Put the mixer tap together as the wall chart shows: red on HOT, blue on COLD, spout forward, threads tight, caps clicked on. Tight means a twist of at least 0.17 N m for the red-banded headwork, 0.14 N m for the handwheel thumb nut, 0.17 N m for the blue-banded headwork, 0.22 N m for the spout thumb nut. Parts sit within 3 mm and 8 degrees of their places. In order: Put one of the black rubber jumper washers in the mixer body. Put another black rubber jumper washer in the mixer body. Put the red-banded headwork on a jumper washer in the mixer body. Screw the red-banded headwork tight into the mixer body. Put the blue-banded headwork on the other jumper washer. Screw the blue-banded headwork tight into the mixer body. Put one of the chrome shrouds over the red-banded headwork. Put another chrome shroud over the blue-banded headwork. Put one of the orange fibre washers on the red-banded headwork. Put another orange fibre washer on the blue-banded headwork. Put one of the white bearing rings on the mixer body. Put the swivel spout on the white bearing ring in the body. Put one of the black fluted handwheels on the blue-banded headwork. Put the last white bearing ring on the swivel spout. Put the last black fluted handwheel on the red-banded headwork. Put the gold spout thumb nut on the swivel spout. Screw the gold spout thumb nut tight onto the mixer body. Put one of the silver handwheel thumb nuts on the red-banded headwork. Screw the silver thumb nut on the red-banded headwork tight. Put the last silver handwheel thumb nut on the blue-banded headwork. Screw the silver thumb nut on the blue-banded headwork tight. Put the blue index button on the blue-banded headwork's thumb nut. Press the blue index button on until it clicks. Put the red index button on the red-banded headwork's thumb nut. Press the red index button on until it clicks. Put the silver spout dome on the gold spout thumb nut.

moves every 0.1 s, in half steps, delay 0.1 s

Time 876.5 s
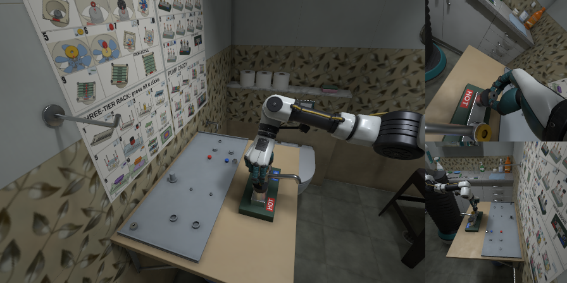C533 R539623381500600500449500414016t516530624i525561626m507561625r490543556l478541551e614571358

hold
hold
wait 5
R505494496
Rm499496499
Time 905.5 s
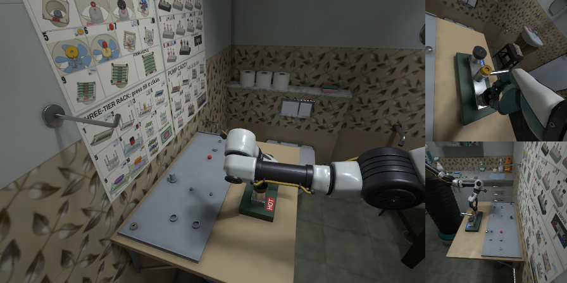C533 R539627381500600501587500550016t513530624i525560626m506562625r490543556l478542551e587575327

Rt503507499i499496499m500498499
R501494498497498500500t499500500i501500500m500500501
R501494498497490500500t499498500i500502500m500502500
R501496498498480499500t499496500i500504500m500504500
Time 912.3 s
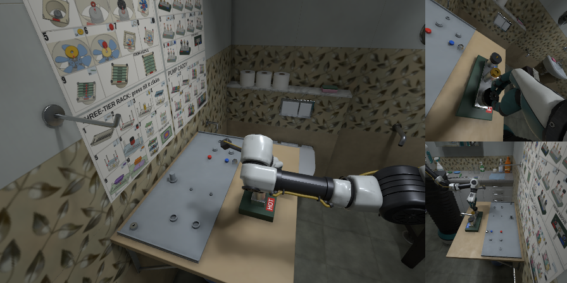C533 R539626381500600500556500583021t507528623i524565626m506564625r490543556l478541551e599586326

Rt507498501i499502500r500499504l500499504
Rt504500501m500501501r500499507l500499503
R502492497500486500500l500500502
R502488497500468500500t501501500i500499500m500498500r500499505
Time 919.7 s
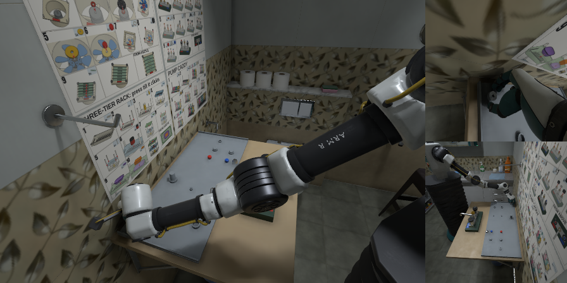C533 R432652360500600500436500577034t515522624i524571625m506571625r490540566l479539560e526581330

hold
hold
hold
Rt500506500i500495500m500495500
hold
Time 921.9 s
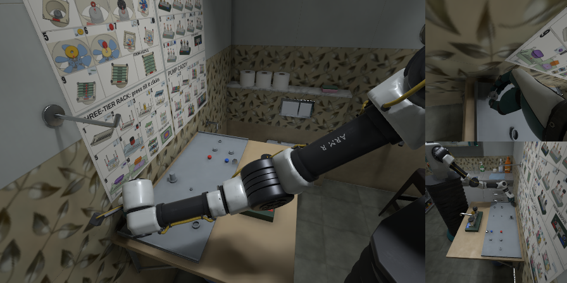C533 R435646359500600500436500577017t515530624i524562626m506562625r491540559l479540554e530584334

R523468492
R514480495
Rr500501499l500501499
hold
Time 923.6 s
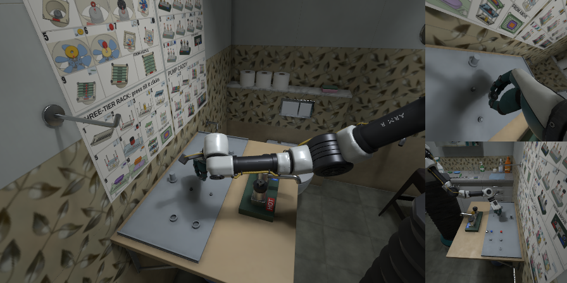C533 R488641405500600500457500590017t515530624i524562626m506562625r490542556l478542551e578588363

B454503434
B460502442
B467501452
B476500465
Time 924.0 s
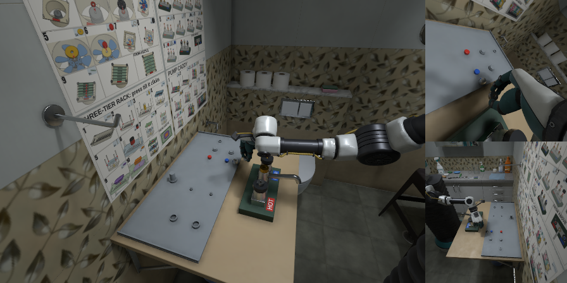C533 R539640434500600500477500597017t515530624i524562626m506562625r490542556l478542551e614587373

B487500480
hold
hold
hold
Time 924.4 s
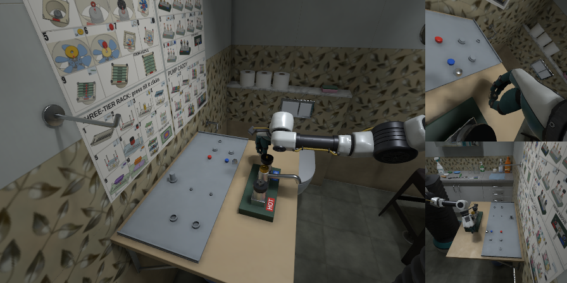C533 R552641440500600500483500598017t515530624i524562626m506562625r490542556l478542551e626587375

hold
hold
hold
hold
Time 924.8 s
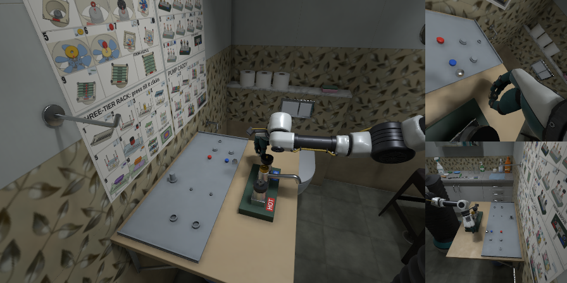C533 R551641440500600500482500598017t515530624i524562626m506562625r490542556l478542551e626587375

hold
hold
R501486498500496500500
R502474494500490500500
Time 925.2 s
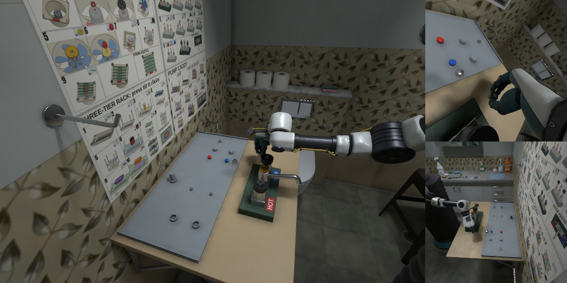C533 R551641440500600500482500598017t515530624i524562626m506562625r490542556l478542551e626587375

R504460488500468500500
R504450481500442500500
R504450474500422500500
R503454468500408500500
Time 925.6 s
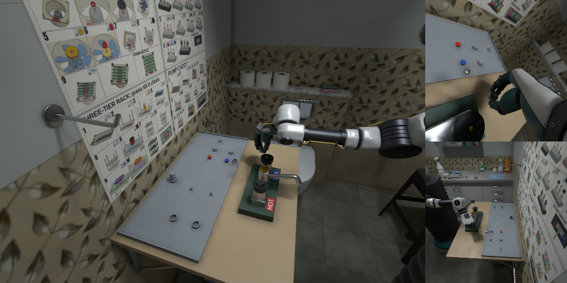C533 R551633437500600500454500589017t515530624i524562626m506562625r490542556l478542551e635587380

R503458465499402502500
R501462464499400502500
R502468467497406500500
R501472468497410500500
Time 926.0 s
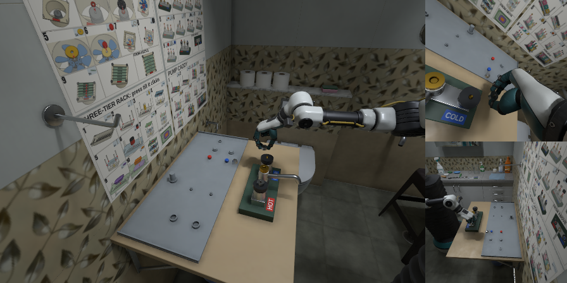C533 R552625430501600501407500537017t515530624i524562626m506562625r490542556l478542551e650579393

R500474470499410502500
R501476471499414502500
R501476471500414500500
R502478470500410500500
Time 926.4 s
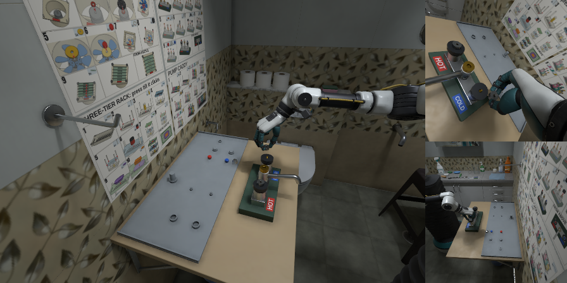C533 R552621424501600501404501474017t515530624i524562626m506562625r490542556l478542551e649569401

R501482468497410500500
R500490470497416500500
R500496476498432499500
R502506484498460499500
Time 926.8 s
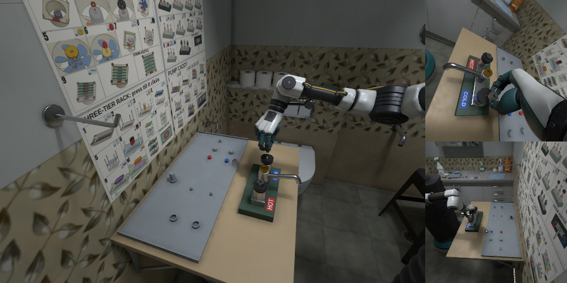C533 R552619419499600500437500422017t515530624i524562626m506562625r490542556l478542551e634569398

R503514490498484499500
R504516495500496500500
R502514497
R504510498
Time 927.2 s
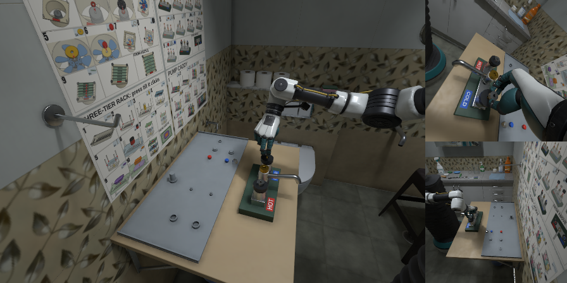C533 R552623417500600500448500415017t515530624i524562626m506562625r490542556l478542551e627570394

R502504497
hold
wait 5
R501496498i498492498r499501500
R501498498
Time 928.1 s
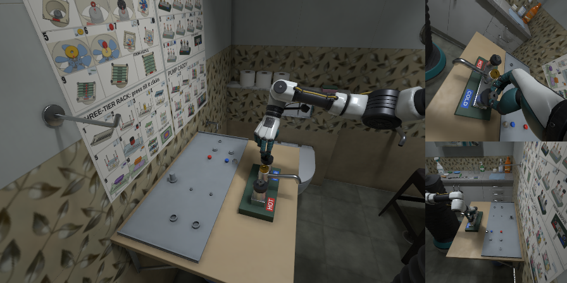C533 R552624417500600500447500415017t515530624i524562626m506562625r490542556l478542551e627570394

R502500497
R502502497
R502502497
R502500497
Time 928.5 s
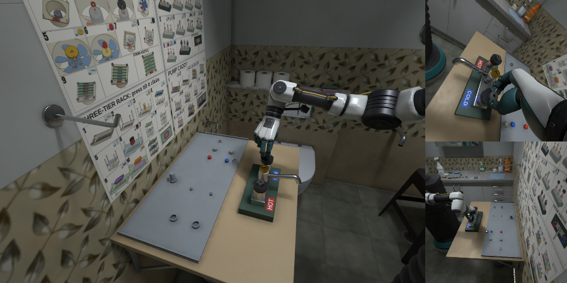C533 R552625417500600500447500415017t515530624i524562626m506562625r489543556l478542551e627570393

R502500497
R502502497
hold
hold
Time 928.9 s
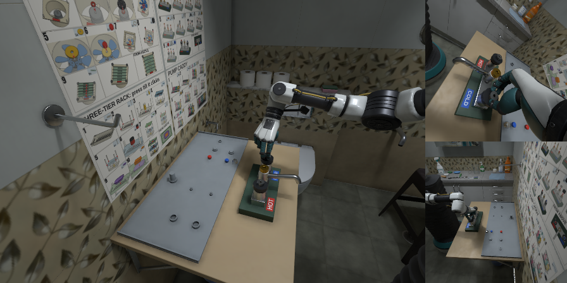C533 R552626417500600500447500415017t515530624i524562626m506562625r489543556l478542551e626571393

R501498498500514500500t502514496i498491497m500494498
R501498498500532500500t502520494i498488496m500491497
R503498500502556501500t502521493m500491496
R503498500502572501500
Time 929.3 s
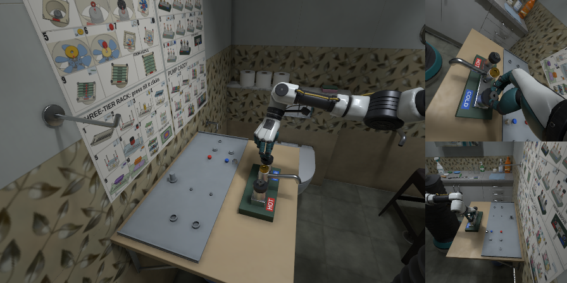C533 R552626417500600500438500421016t515530624i524562626m506561625r489543556l478542551e630572394

R504498498500578500500t502520494
R501498498500578500500
R501498498500578500500t504518494m499491496
R502498497499578502500
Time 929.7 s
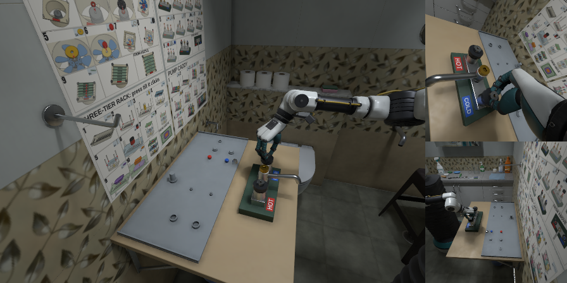C533 R552626417501600500406501465016t513531624i524562626m507562625r489543556l478542551e648573398

R501498496502578501500t504517495i498489496m499492497
R501498496502580501500
R500498497500588500500
R500496497500596500500
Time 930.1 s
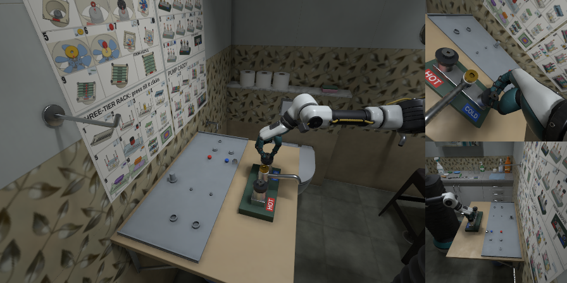C533 R552626417500600500402500521016t514531624i524562626m506561625r489543556l478542551e654579394

R500496497501602498500
R500498497501606498500
R500498497503610500500
R500496497503610500500
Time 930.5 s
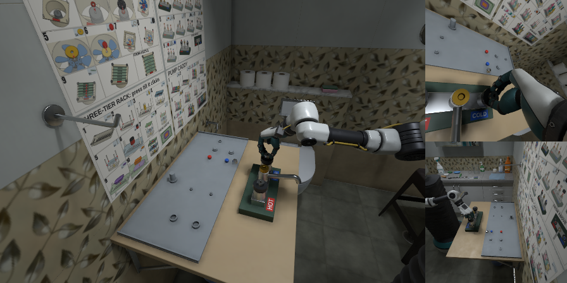C533 R552626417500600499442501581016t514530625i524562625m506561625r489543556l478542551e644592377

R500496497501610498500
R500498497501610498500
R500496497501610498500
R500496497500606500500
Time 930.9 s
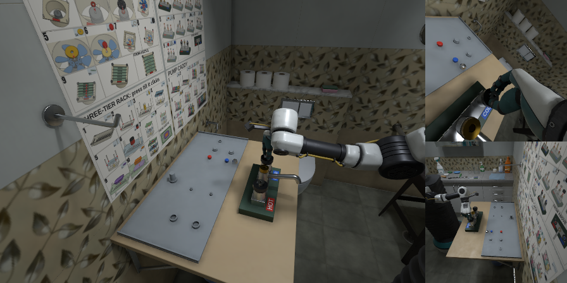C533 R552626417499600500519500598016t514530625i524561625m506561625r489543556l478542551e622592364

R500496497500602500500
R500496497498594499500
R500496497498566499500
R500496497500528500500
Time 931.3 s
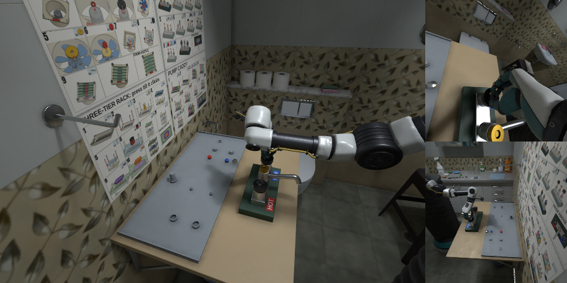C533 R552626417500600500580500560016t514530624i524561625m506561625r489543556l478542551e602578362

R501496496500508500500t505518495
hold
R500496497t505516495i498491497m500493497
R500496497500498500500t501507498i499496499m500497499
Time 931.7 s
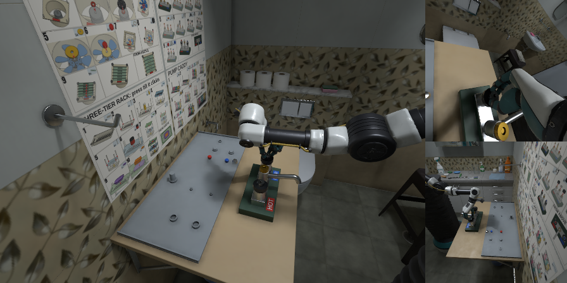C533 R552626417500600500587500549016t514531625i524561625m506561625r489543556l478542551e599574363

R500496497500496500500t499499500i500501500m500501500
R501496498500488500500t499497500i500502500m500502500
R501496498500478500500t499495500i500504500m500504500
R501498498500458503500m500504500
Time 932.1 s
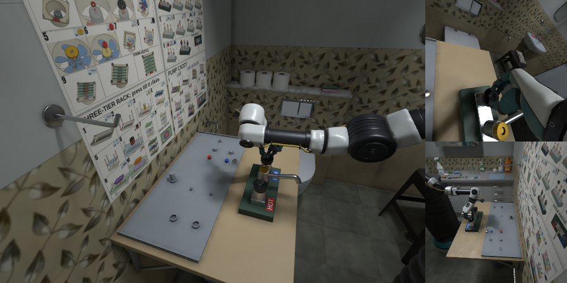C533 R552626417501600500585500552019t514529625i524564626m506563625r489543556l478542551e599575363

R501498498500436503500t500497500
R504498498500414500500
R504498498500400500500r500499502l500499502
R504498498500394500500t501500500r500499504
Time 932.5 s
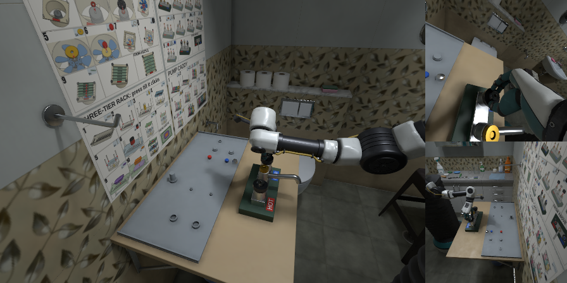C533 R552626417500600500554500584027t513525625i524567626m506567625r489543556l478542551e611586362

R504496498502392501500t501501500l501498506
R501496498502392501500r500499506l501499503
R501496498500392500500l501498504
R501496498500390500500r500499504l501499503
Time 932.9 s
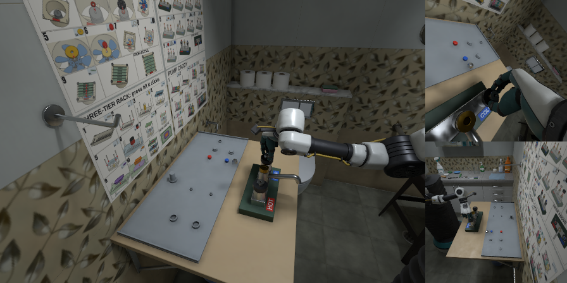C533 R552626417500600500478500598026t514526625i524567626m506567625r490541561l478540556e634594368

R501498498499390502500r500499503
R501498498499396502500r500500502l500500502
R501496498497406500500
R498496499497412500500
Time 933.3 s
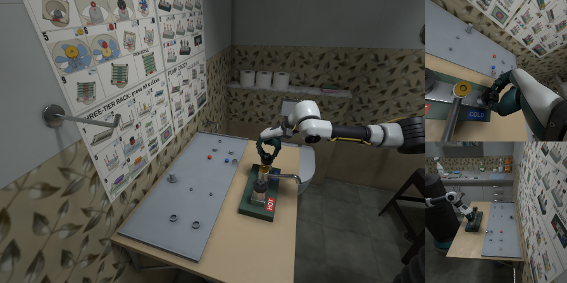C533 R552627417501600501415500552026t514526624i524567626m506567625r490540565l479539559e651586386

R497494500499418502500
R500496503497422500500
R502496501498426499500
R500496500498426499500
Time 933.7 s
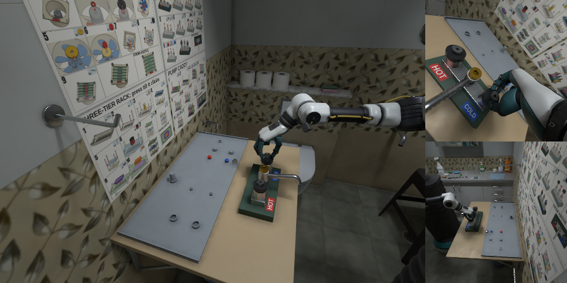C533 R552627417501600501400501492026t514526624i524567626m506567625r490541566l478539559e653575397

R499496502497422500500
R499496502497418500500
R500496500500414500500
R501494496500422500500
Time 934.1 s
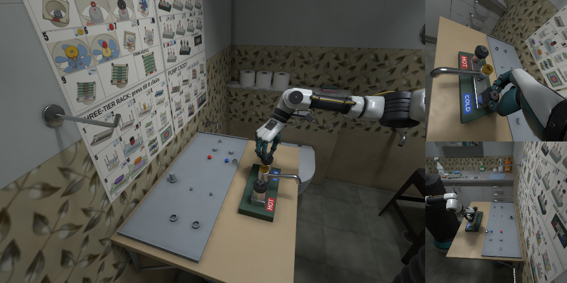C533 R552627418500600500421500439026t514526625i524567626m506567625r490541566l478539559e639573397

R500494493500452500500
hold
hold
R506496499500500500500
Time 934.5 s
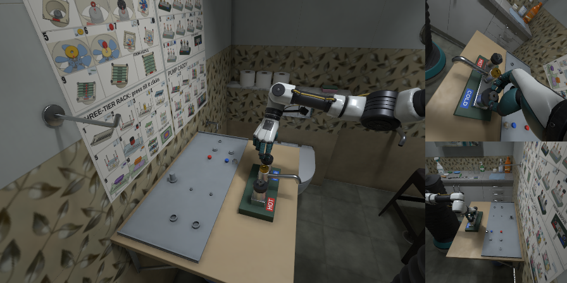C533 R552627417500600500448500415026t514526625i524567626m506567625r490541566l478539559e626571393

hold
R501496498
Rt501506500i499494500m500495500
R502496497500502500500
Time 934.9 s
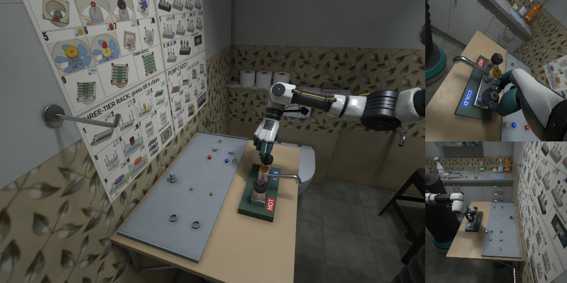C533 R552627417500600500448500415026t514526625i524567626m506567625r490541566l478539559e626571393

R502496497500508500500i500494500m500495500
R502496497500518500500t500503499i500498499m500499499
R501496498500532500500t501512497i499494498m500497498r500500499l501500499
R503496500500552500500t502519494i498491497m500493497r500500497l501500497
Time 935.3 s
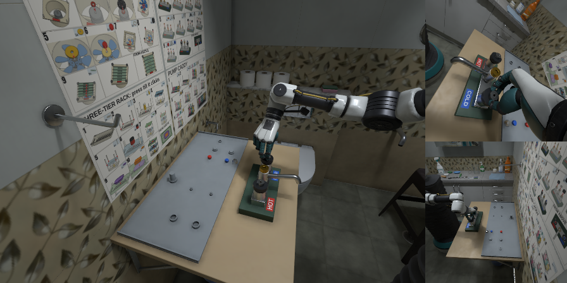C533 R552627417500600500442500418019t514528625i524562626m506563625r490541566l478539559e628571393

R504496498500570500500t504522492i498490496m500491496
R502496497502578501500t504522493i498488496m500490497r500500497
R501496496502578501500i498487496m500490496r500500497l501501498
R501496496500578500500l501501498
